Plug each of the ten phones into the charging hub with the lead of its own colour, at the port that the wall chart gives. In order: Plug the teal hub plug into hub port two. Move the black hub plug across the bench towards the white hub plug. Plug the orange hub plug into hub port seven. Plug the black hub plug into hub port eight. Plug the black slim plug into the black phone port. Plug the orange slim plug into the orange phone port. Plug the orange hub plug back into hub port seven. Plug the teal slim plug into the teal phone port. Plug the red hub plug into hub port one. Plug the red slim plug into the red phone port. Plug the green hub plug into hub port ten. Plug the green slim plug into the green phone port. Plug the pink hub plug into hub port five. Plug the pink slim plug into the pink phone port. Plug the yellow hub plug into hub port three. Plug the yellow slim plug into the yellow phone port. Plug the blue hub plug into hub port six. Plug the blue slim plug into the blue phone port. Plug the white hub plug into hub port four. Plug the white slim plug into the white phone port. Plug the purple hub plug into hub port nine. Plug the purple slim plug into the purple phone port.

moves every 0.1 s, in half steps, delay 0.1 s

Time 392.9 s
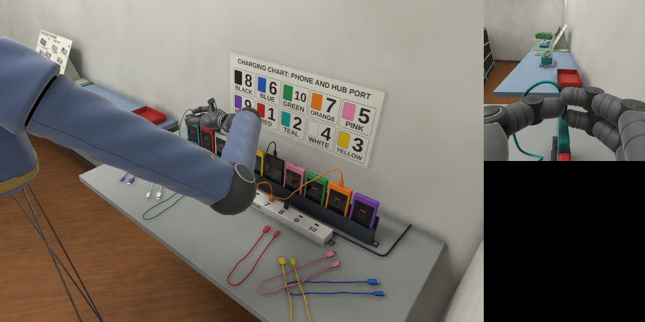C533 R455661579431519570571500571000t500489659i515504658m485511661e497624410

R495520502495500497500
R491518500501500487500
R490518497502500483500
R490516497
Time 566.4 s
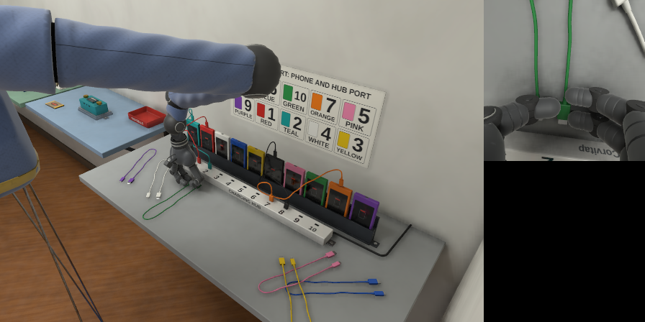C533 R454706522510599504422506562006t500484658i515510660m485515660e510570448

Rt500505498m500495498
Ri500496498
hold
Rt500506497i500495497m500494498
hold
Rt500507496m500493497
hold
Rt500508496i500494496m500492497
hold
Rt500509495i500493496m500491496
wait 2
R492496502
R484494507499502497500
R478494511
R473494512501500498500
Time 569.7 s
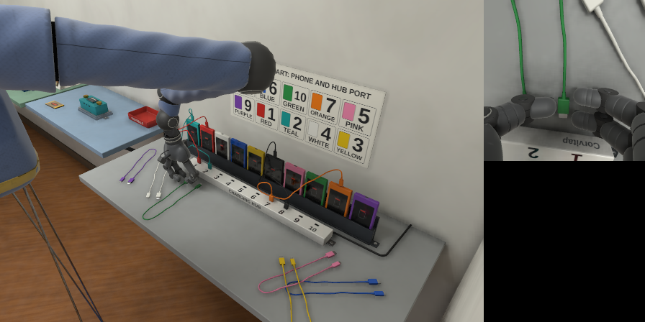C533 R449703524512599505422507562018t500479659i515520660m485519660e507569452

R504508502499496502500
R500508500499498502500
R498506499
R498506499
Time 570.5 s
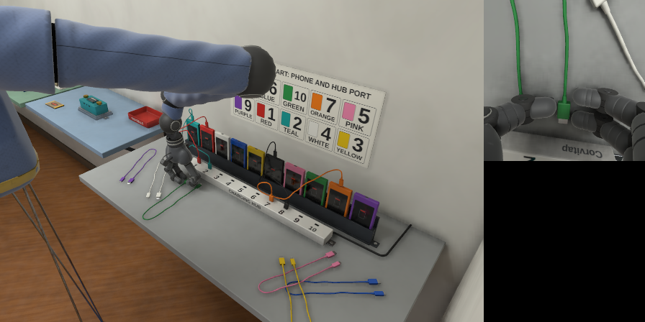C533 R450706524510599504420506560018t500479659i515519659m485519660e507571451

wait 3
R496498500t500502500i500499501m500498500
R495500497t500506500i500496501m500495500
Ri500496500
Ri500495500m500495500
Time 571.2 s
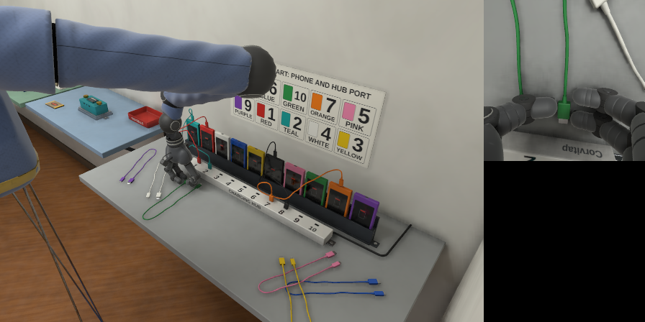C533 R450706524510599504420506560014t500481659i515518660m485518660e507571451

Rt500498500i500495500m500499500
hold
Ri500495501
R497498501i500496501
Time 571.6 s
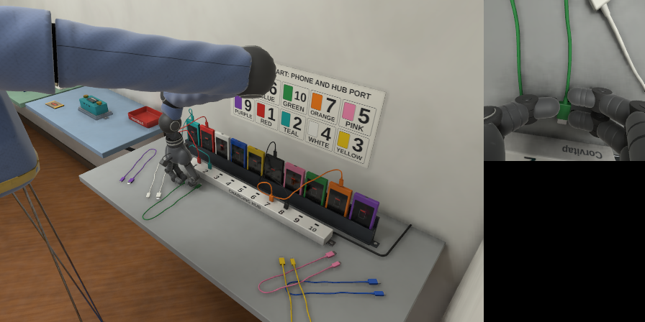C533 R450706524510599504420506560009t500482659i515512660m485516660e507571451

Ri500496501
Ri500495500
Ri500495500
Ri500495500
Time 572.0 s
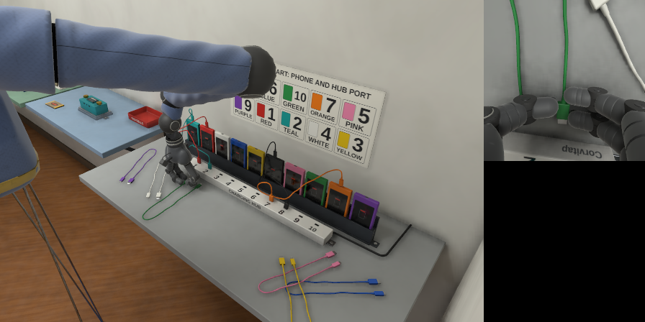C533 R450706524510599504420506560008t500481659i515508660m485516660e507571451

Rt500505498i500498498m500497498
Rt500506497i500498497m500496498
Rm500496498
Rt500506498i500496498
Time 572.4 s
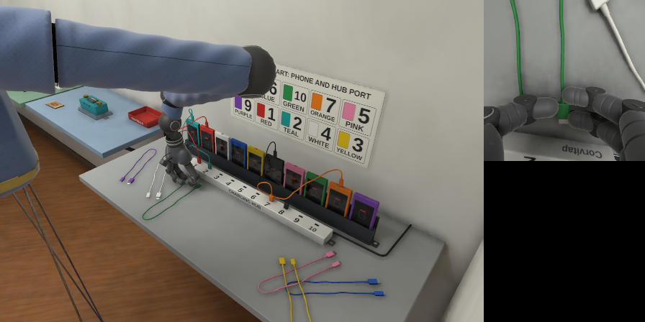C533 R450706524510599504420506560007t500482658i515507660m485515660e507571451

Rm500495498
Rt500506498i500495497
Rt500506497m500494498
hold
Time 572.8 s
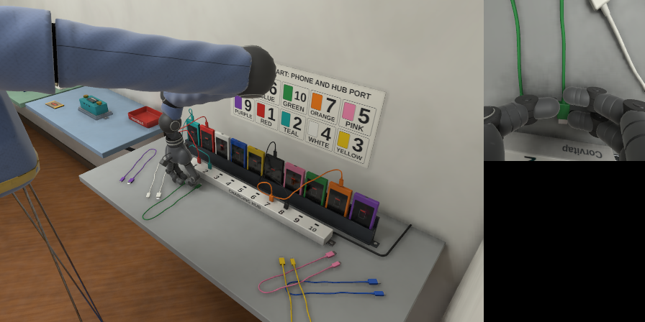C533 R450706524510599504420506560005t500483658i515508661m485515660e508571451

Rt500507497i500493496
Rt500508496m500493497
hold
R497498501t500509496i500492495
R498484499m500492496
R497462496t500510495i500491495
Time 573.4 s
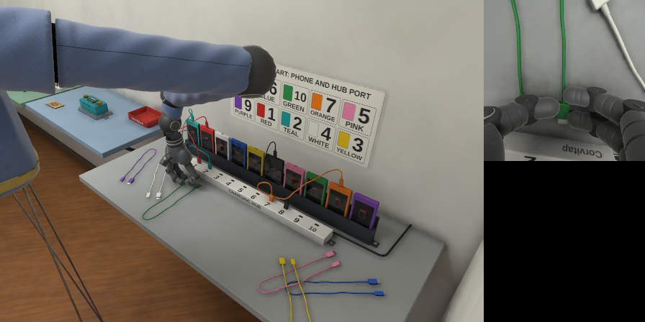C533 R450706524510599504420506560005t500483658i515508661m485514660e507571451

R500430484m500491496
R504412463e533444461
R514426425503504504500t500511494i500489494m500490496e546452420
R521454391506510506500e554470381
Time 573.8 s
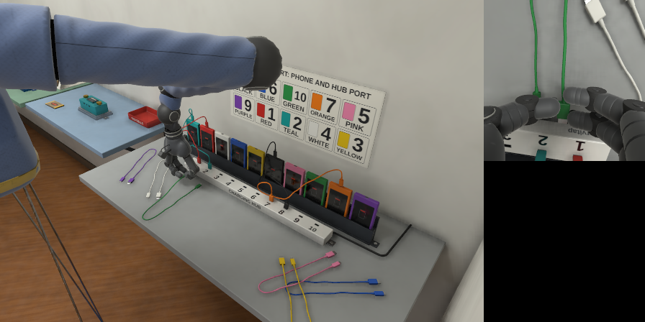C533 R450694520511599505420506560005t500483659i515508661m485515660e511564447

R525480379512520507500e556478357
R522488386517526507500e546488350
R519492399518530508500e535504341
R518492409519534506500e526516336
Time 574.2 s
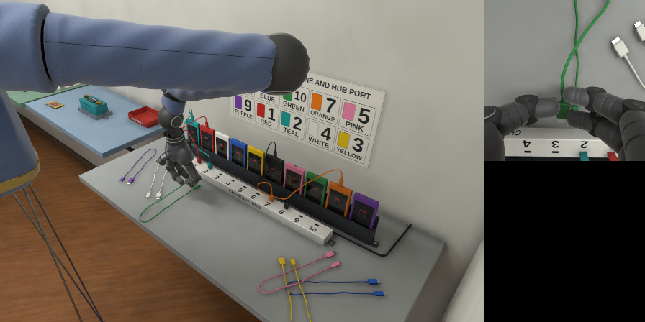C533 R456688498507599512428497570005t500483659i515507662m485514661e522558421

R519494417521534507500e515520328
R522492423523534508500e505514322
R529494431523536508500
R536494440523538508500
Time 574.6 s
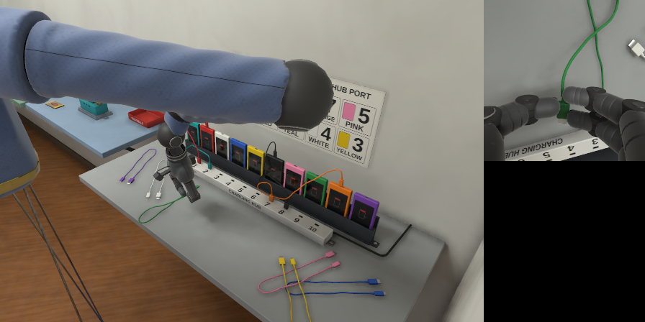C533 R460686480507597525448482584005t500483659i515507662m485514661e526561387

R538494443525538509500
R542494448526538510500
R546496450527540513500e452498327
R552496451527542513500
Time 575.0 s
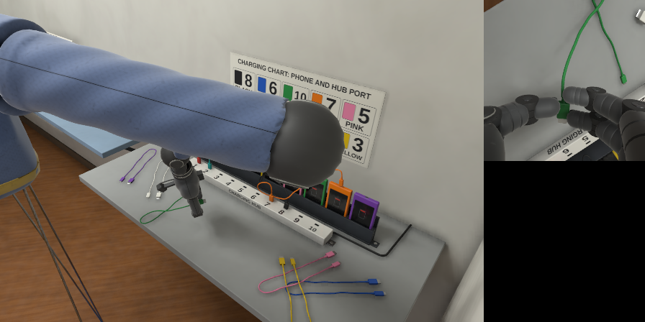C533 R469685469510592539474465590005t500483659i515507662m485514661e521564352

R557496451531546515500
R562496445536552518500
R568494439541556520500
R572494432546562525500
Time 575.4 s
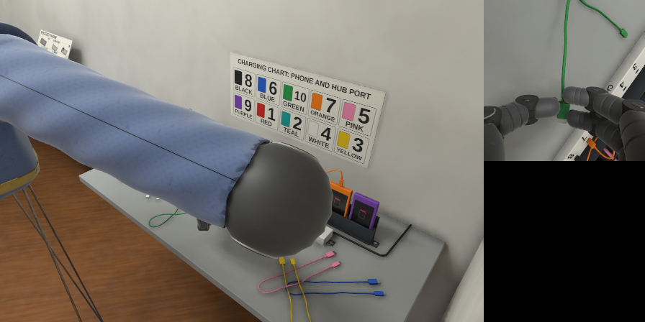C533 R481685458516584552510446584005t500483659i515507662m485514661e509562322

R575494430551566528500
R577494426556566531500
R578494424560564533500
R578496424561562534500
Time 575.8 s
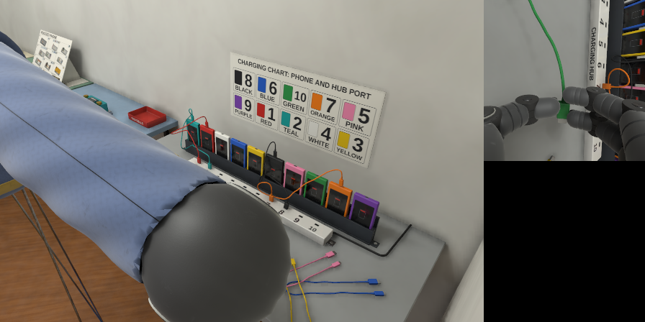C533 R497683444528568568554431547005t500483659i515507662m485514661e496558301

R580496425563558535500e487506486
R587496438565554536500e502520508
R597494460567550535500
R603496504569546536500
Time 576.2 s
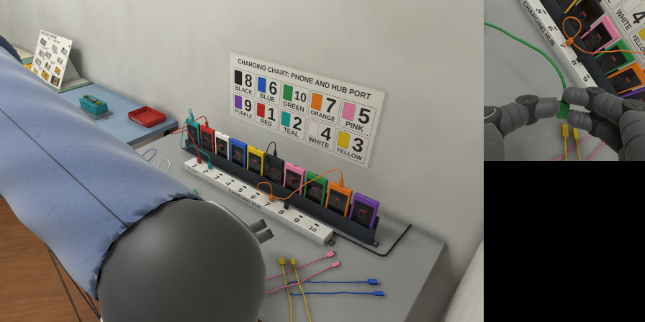C533 R515681429544546577580441489005t500483659i515507662m485514661e492557296

R606496547567542535500
R604496580562534532500e543588588
R603496591553528529500e540576589
R598500595539520521500e535566586
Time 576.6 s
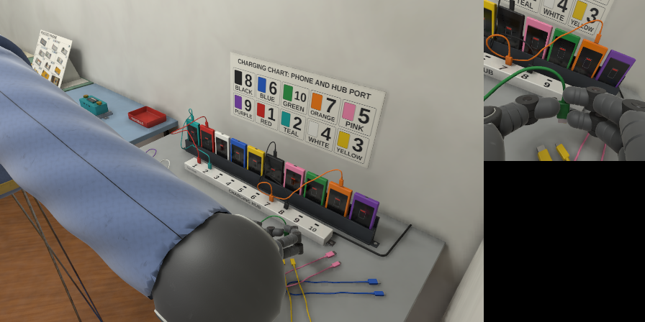C533 R538681435558523578581479446005t500483659i515507662m485514661e499571308

R589508590523514513500e528554577
R572514581512508507500e524544568
R555516567e520534559
R535516549
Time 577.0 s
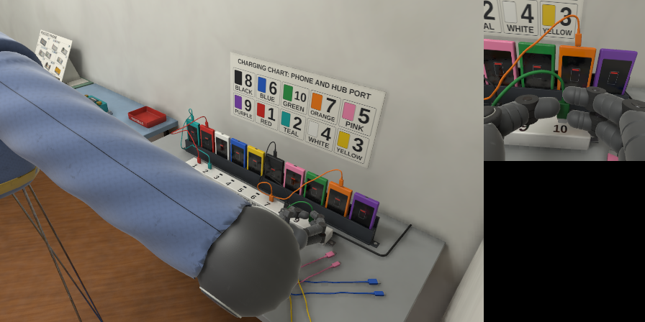C533 R558682452564515575576500435005t500483659i515507662m485514661e505581323

R519510531
R507502516
hold
hold
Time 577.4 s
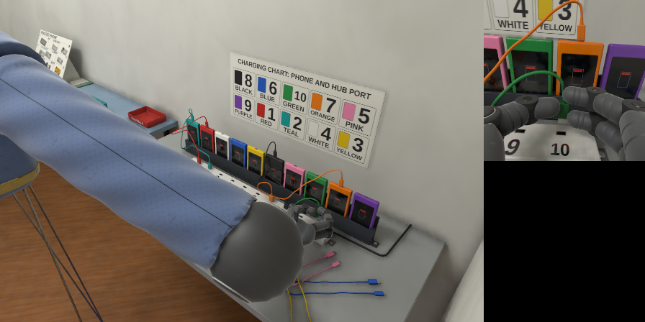C533 R563685459564515575576500435005t500483659i515507662m485514661e507585329

hold
hold
hold
R496500500500498500500
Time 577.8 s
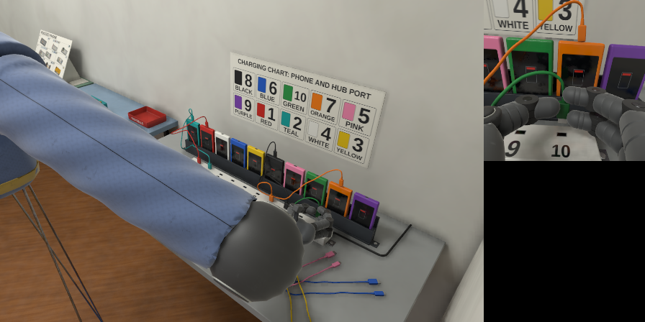C533 R563685459564515575576500435005t500483659i515507662m485514661e507585329

R496504498502492501500
R496508495502488501500
R496508495502488501500
R495508497499490502500
